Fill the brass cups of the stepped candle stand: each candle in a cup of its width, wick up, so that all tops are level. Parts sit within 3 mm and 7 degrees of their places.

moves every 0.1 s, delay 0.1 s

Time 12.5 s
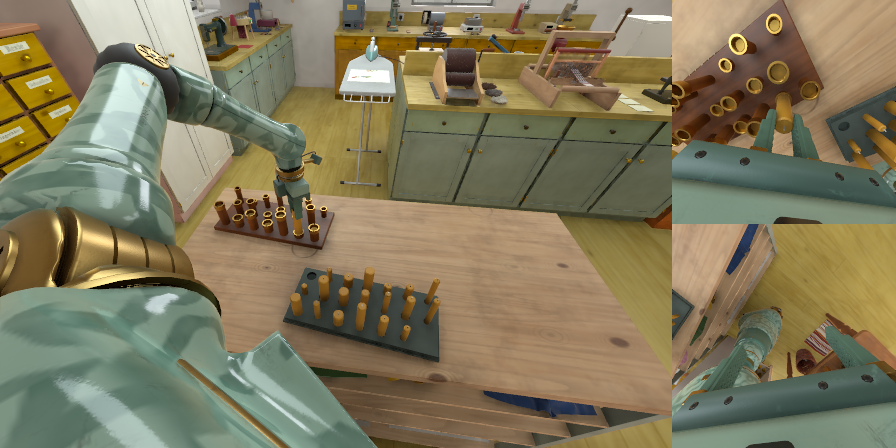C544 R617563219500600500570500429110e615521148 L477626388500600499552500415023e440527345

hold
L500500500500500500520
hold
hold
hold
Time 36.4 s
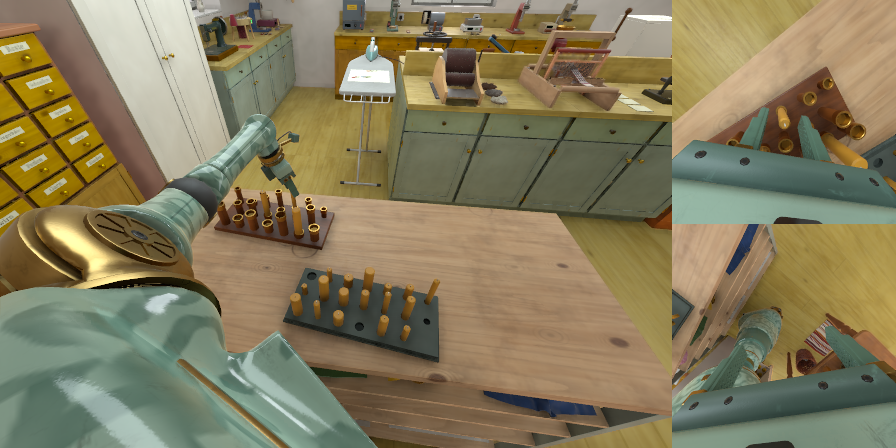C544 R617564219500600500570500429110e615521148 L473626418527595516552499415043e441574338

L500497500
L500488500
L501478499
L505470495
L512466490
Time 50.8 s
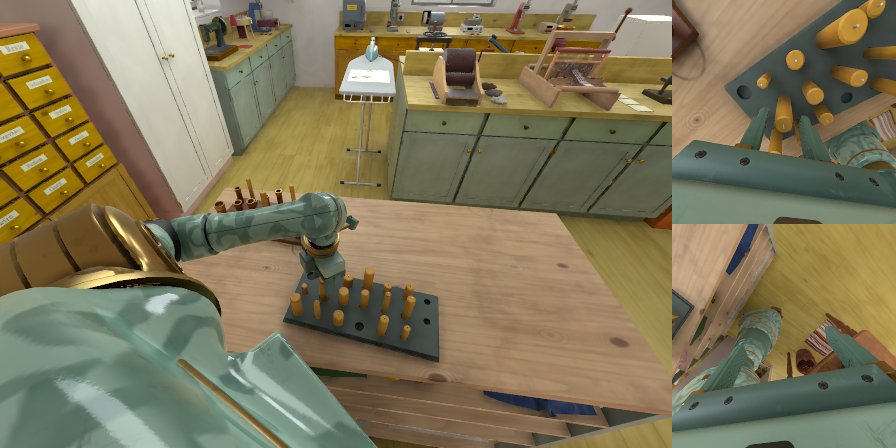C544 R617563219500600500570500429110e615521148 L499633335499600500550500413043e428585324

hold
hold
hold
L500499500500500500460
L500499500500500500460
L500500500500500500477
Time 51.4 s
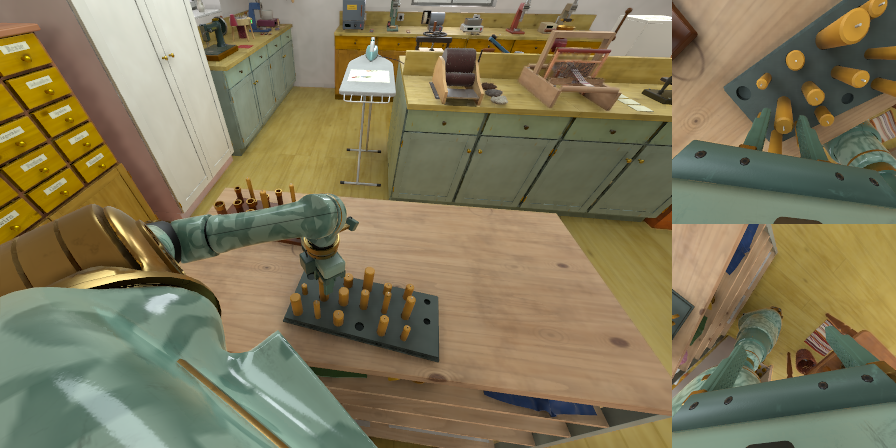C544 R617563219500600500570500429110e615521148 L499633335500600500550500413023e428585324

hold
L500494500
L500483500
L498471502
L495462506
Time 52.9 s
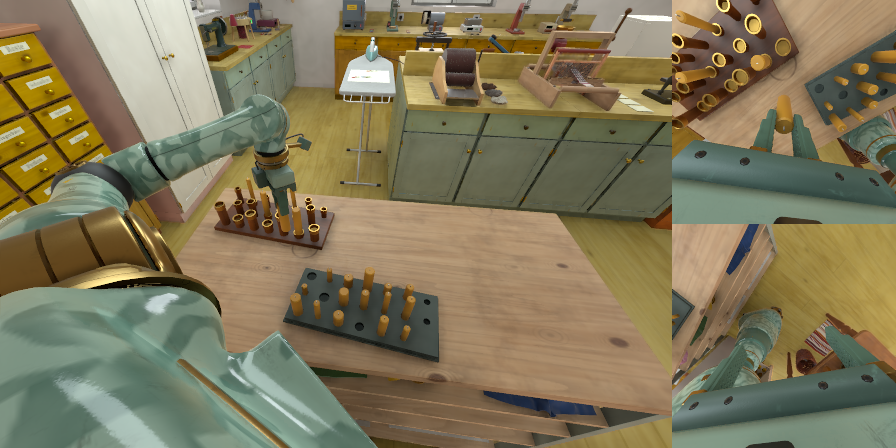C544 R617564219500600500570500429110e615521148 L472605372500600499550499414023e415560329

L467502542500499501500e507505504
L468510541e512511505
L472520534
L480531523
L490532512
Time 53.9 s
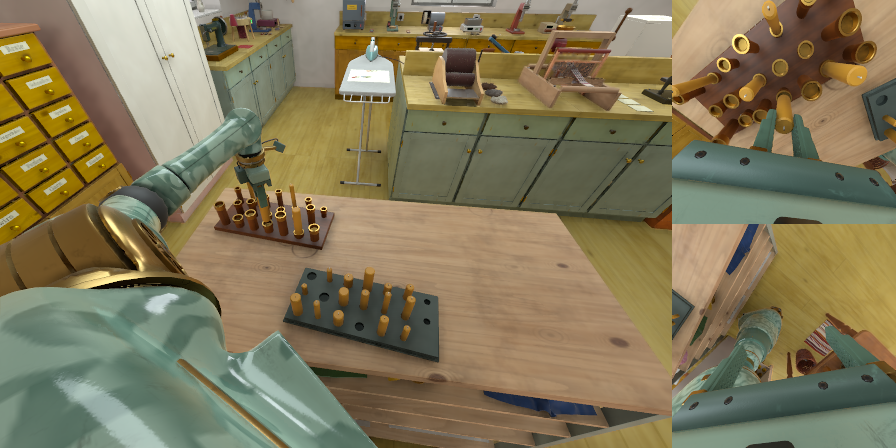C544 R617564219500600500570500429110e615521148 L454620395500600499551500414023e423572330

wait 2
L500502500
L500505500e503506499
L500507500e504508498
L500509499
L500512499
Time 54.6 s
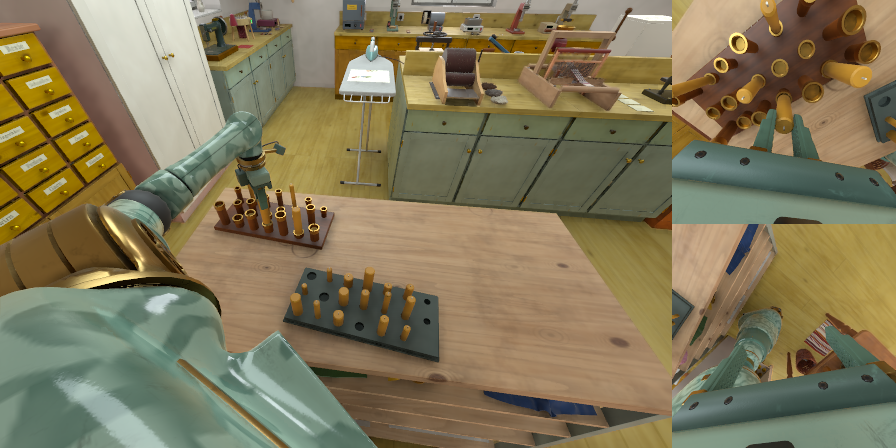C544 R617563219500600500570500429110e615521148 L454622395500600499551500414023e424574329

L499514499
L499511499
L500508500
L500504500
L500502500
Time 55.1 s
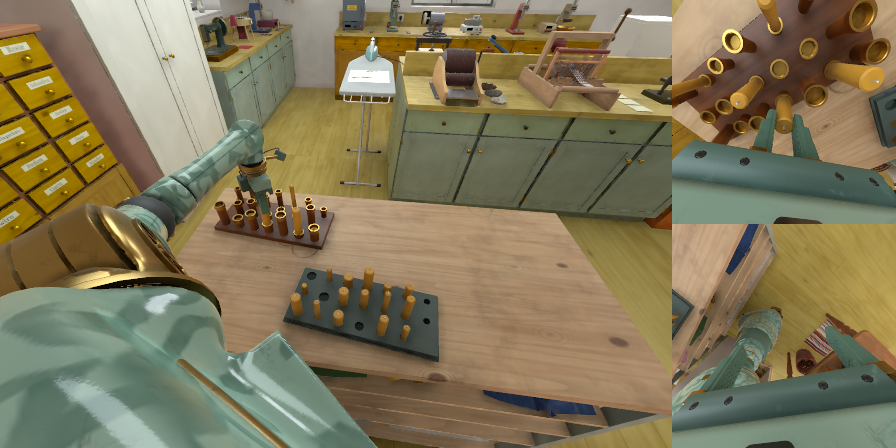C544 R617564219500600500570500429110e615521149 L454626395500600500551500414023e425576329

L500501499
hold
hold
L500501499500500500520
hold
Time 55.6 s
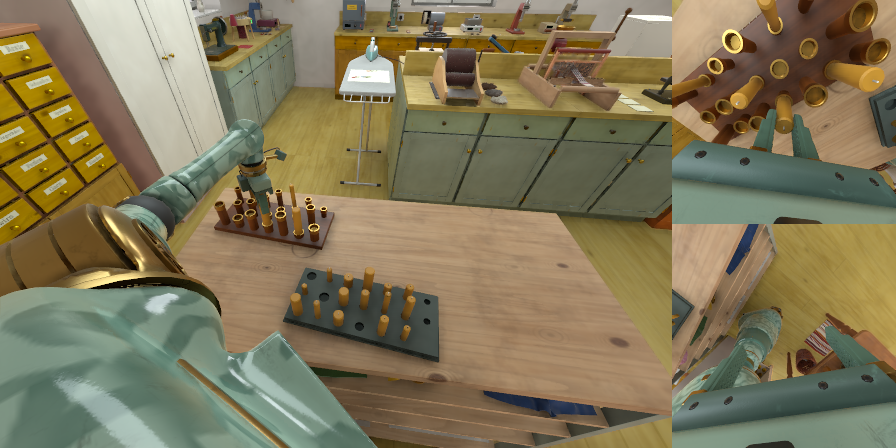C544 R617564219500600500570500429110e615521148 L454626395500600500551500414023e425576329

hold
hold
L499498500
L500488500
L501476500
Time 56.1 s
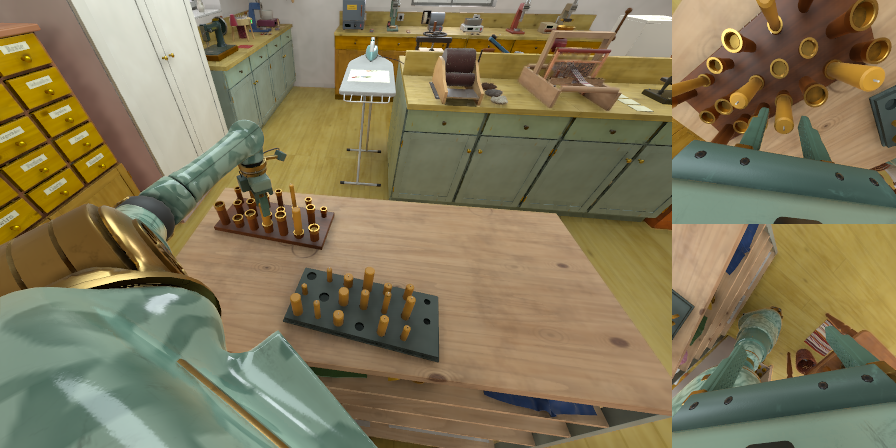C544 R617563219500600500570500429110e615521148 L454626394500600499551500414043e425576329

L503463498500500499500
L507457494
L516461486501500498500e489479502
L526473478501500498500e490487498
L535487472502501497500e493495497
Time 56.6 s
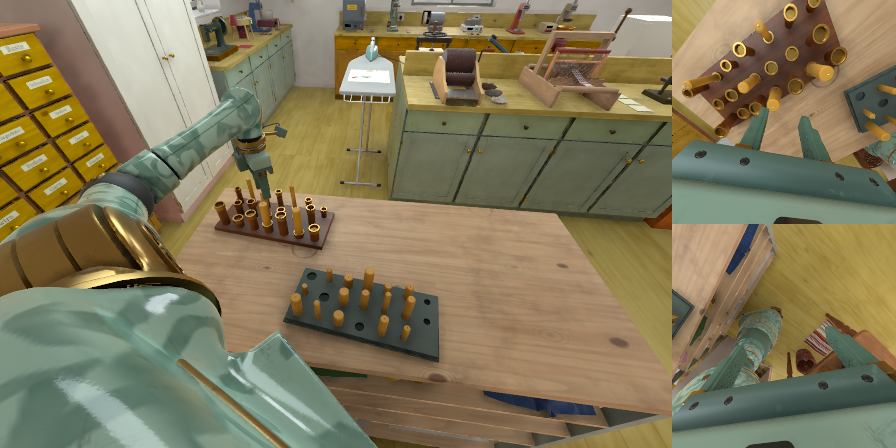C544 R617564219500600500570500429110e615521148 L459607390502600501551500414043e420566330

L540499467502501496500e496504495
L542505465502500495500e499509495
L543508464502500495500e502510497
L543509464502500495500e506512499
L543508464502500495500e510514500
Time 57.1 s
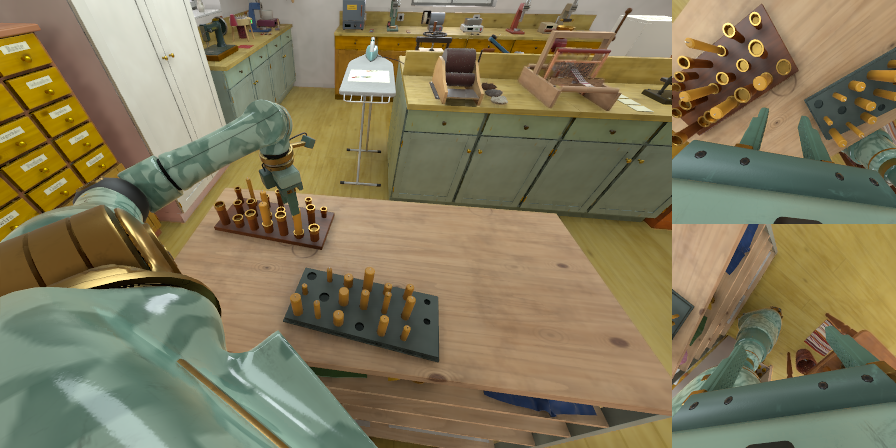C544 R617564219500600500570500429110e615521148 L481608372508600506551501414043e418567328

L543508464502501495500e514516501
L543508464502501495500e518518502
L543508465502500495500e521520503
L543508464502500495500e525523502
L543508464502501495500e529524501
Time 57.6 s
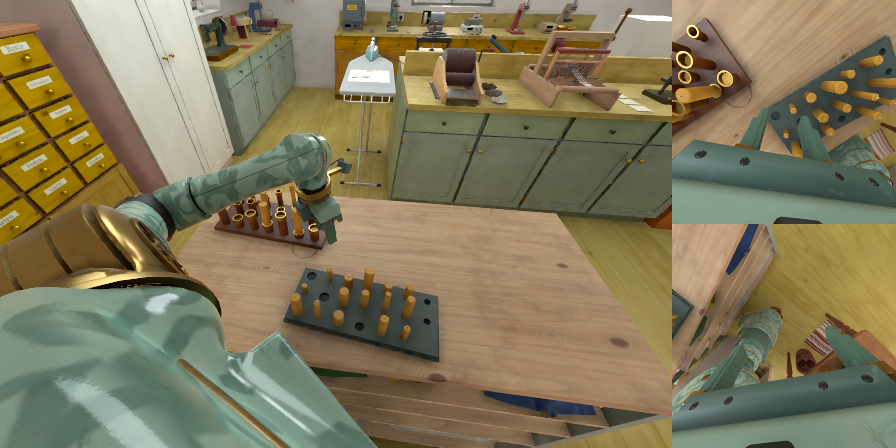C544 R617564219500600500570500429110e615521148 L504612353516598510550501414043e426576329

L542508465502501496500e532524499
L542508464502500496500e535525497
L542508464502500495500e537525494
L540509466502500496500e536524492
L536510470502501496500e534522489
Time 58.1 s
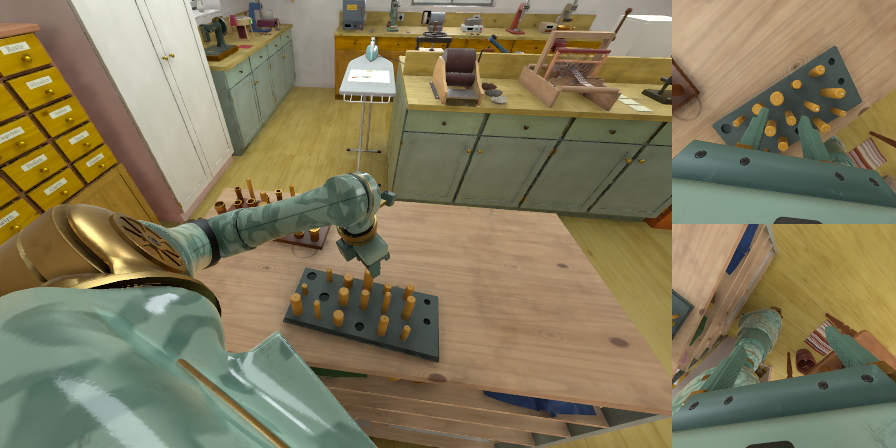C544 R617564219500600500570500429110e615521148 L526616334523596514550501413043e444589329

L525512479e522518487
L514513487500500498500
L505510494
L500507499
L499504500
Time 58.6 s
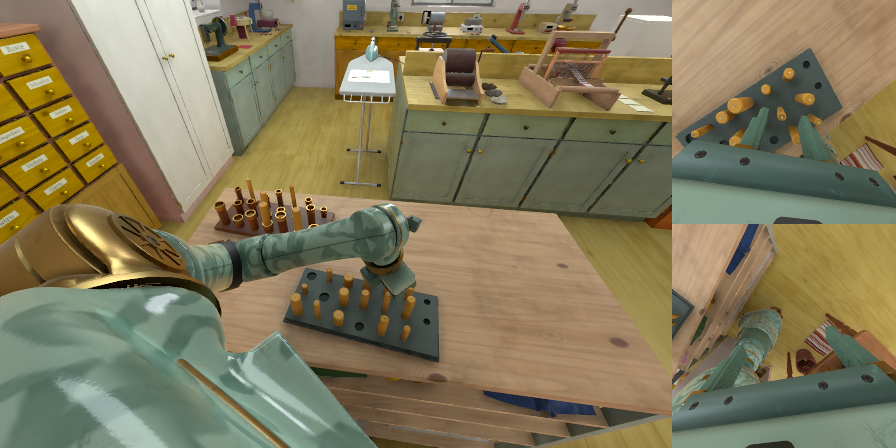C544 R617564219500600500570500429110e615521148 L536622326527595516549500413043e454597323

hold
hold
hold
L500506500
L500514501
L499519500
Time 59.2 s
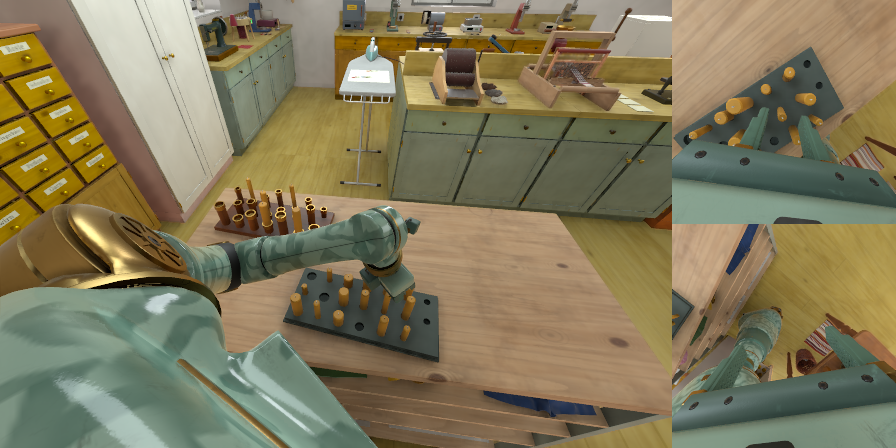C544 R617564219500600500570500429110e615521148 L536624326527595516549500413043e453598322

L499519500
L500514499
L500508499
L499503500
hold
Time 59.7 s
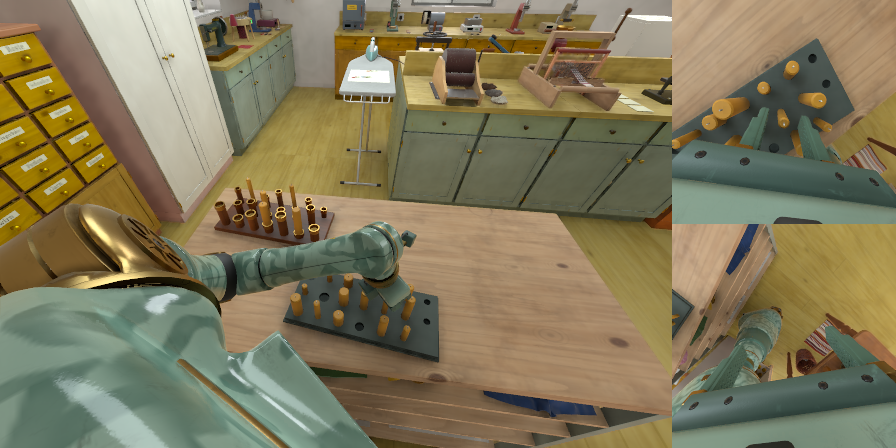C544 R617564219500600500570500429110e615521148 L536632326527595515549500413043e451601318

hold
hold
L500500500500500500460
L500500500500500500460
L500499500500500500472
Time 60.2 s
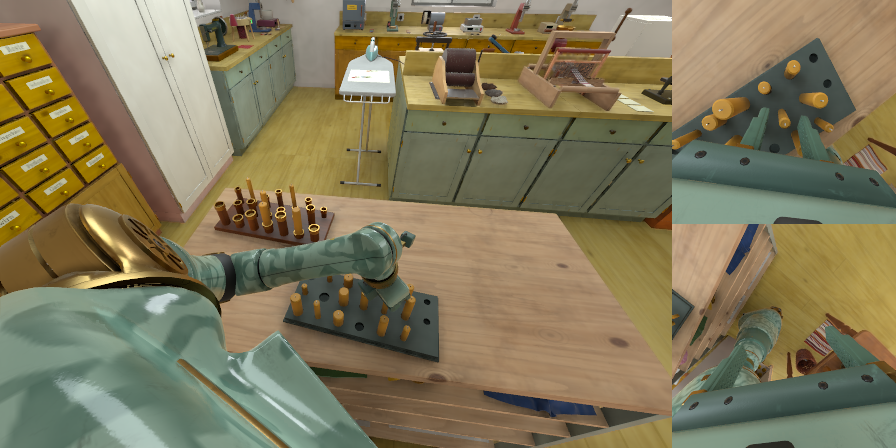C544 R617564219500600500570500429110e615521148 L536633326527595515549500413028e451601318

hold
L500494499
L500484499
L500471501
L500459502e512486519
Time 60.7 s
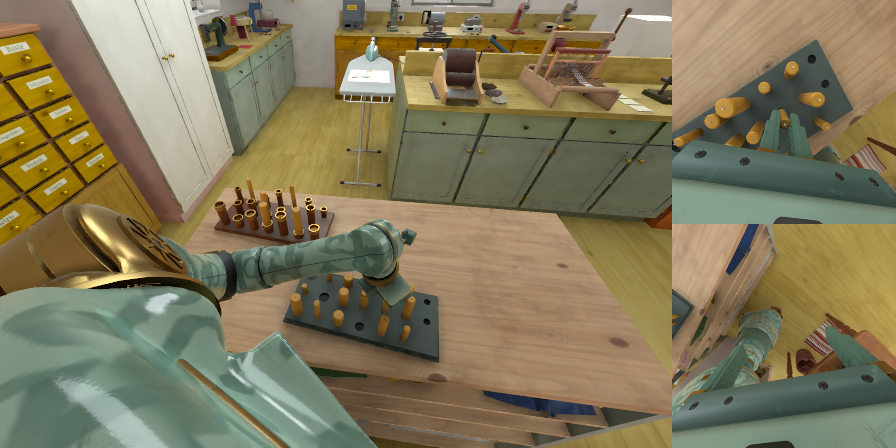C544 R617564219500600500570500429110e615521148 L536629326527595515549500413013e452600320

L497454509e509479525
L492454519e501471529
L487463530e491472524
L482475540e483479514
L479486546e479487506
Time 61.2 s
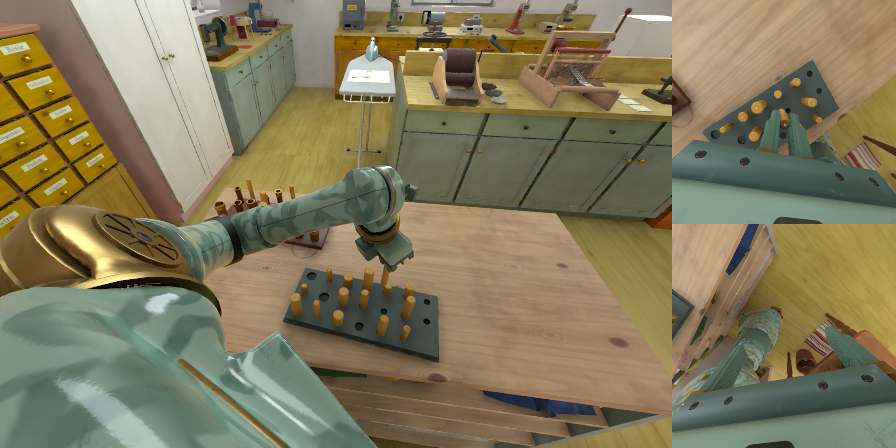C544 R617564219500600500570500429110e615521148 L532608334527595516549500413013e453588332

L477494548e480494500
L477499548e483498497
L477503549501499500500e488500496
L477504549e492501497
L477505548e497501498
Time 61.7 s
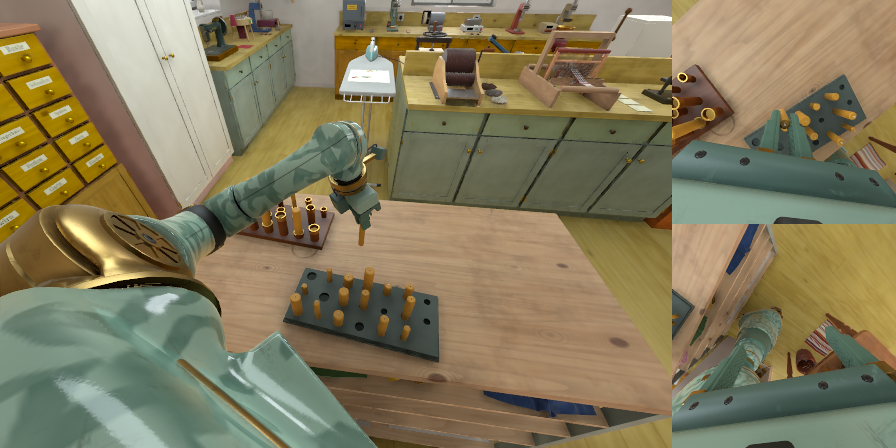C544 R617564219500600500570500429110e615521148 L521604359527595515549500413013e444584332

L477505548e501500500
L478505548e505499502
L478505548500499500500e508498504
L478506547e511496506
L478508547e514495508
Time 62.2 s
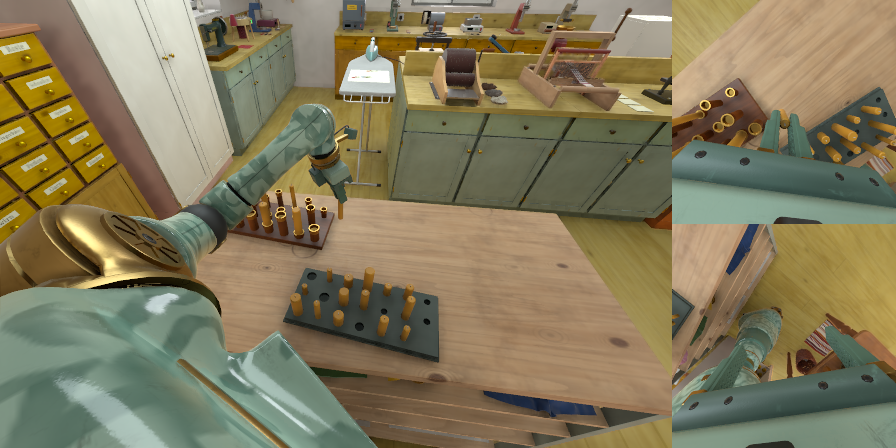C544 R617564219500600500570500429110e615521148 L509607386527595514550499413013e445584333

L478510547
L481513542
L484517534
L490519522
L496518510
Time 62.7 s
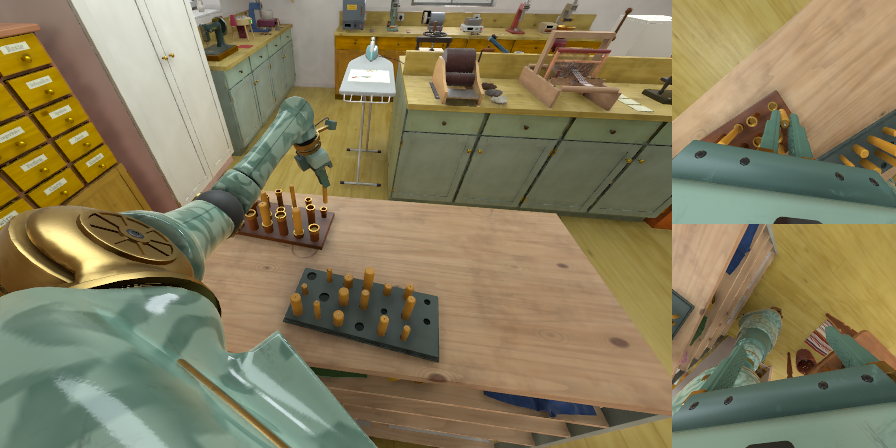C544 R617564219500600500570500429110e615521148 L498613409527595514550499413013e452579338

L499514502501499501500
L500509499
L501505499
hold
L500500500
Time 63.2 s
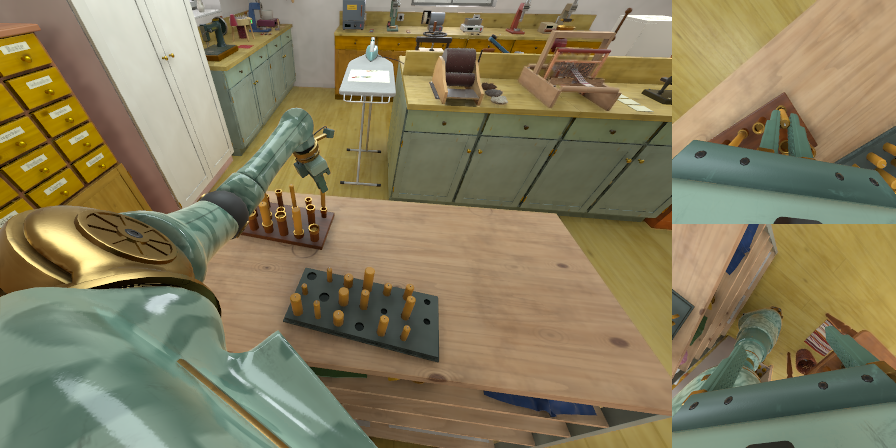C544 R617564219500600500570500429110e615521148 L498620412526595516551500414013e454580338

hold
hold
L500501500
L500504500
L500507500
L500509500
